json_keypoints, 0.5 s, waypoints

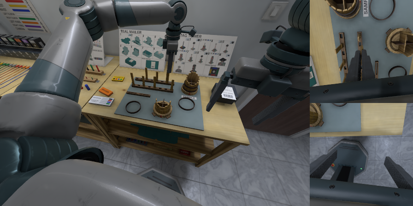R 399 -130 245, 0 0 -100, 0 -100 0, 128. L 662 154 186, 1 -1 -100, -96 -27 0, 4. Base. Camera 128 29 521, 60 24 -76, 37 -93 0
{"right": {"points": [399.4, -129.8, 364.5, 399.1, -56.0, 244.4, 399.0, -204.0, 244.6]}, "left": {"points": [661.0, 154.6, 305.5, 649.9, 150.6, 185.5, 673.5, 157.2, 185.6]}, "base": [0.0, 0.0, 0.000]}

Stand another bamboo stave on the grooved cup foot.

{"right": {"points": [399.1, -130.0, 364.5, 399.0, -56.2, 244.3, 398.9, -204.2, 244.6]}, "left": {"points": [578.2, 114.8, 365.9, 575.5, 104.5, 245.9, 581.5, 124.1, 245.8]}, "base": [-0.1, 0.0, 0.000]}
